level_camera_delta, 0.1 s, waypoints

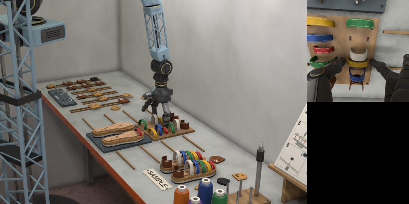R 44 987 2283, 0 100 0, -48 0 88, 70, tips 0 -48 176, 30 124 157, 0 46 178, -30 125 156. Base. Camera 1020, 0 36 93, 100 -1 0

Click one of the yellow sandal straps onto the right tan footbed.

R500498500500501500477t500506500i500500500m500492500r500500500 B500500500
